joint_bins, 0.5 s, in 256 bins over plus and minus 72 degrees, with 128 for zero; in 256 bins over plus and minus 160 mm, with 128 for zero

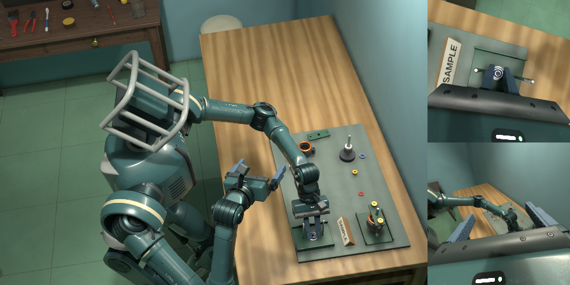R joints 60 28 -14 123 -86 78 -11, 385 -50 432, 22 94 -25, 96 -17 21, 110. L joints 62 25 -71 87 -108 65 -15, 529 9 40, 18 -48 -86, -93 -36 1, 20. Torso joints 359. Base. Camera 596 -992 1635, -22 63 -75, 97 23 -10

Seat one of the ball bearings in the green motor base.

128 128 128 128 128 128 128 255 127 127 127 126 127 128 128 34 128 128 128 128
